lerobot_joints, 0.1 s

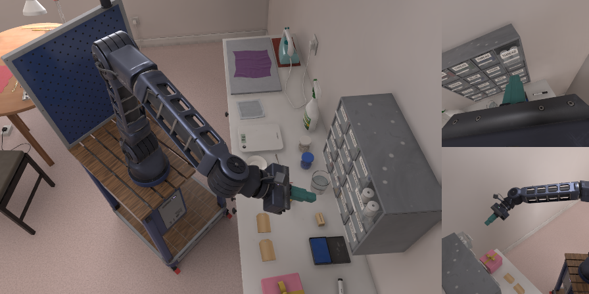R joints 1 8 -7 94 67 47 -77, 907 -30 68, 69 58 -44, 61 -79 -8, 0. Camera 1036 -442 808, -44 42 -80, 74 67 -6
{"j1.pos": 0.8, "j2.pos": 8.2, "j3.pos": -7.3, "j4.pos": 94.1, "j5.pos": 66.8, "j6.pos": 47.2, "j7.pos": -77.3, "grip.pos": 0}

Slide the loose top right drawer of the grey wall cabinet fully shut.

{"j1.pos": 0.8, "j2.pos": 9.0, "j3.pos": -6.6, "j4.pos": 94.2, "j5.pos": 70.3, "j6.pos": 46.3, "j7.pos": -80.8, "grip.pos": 0}
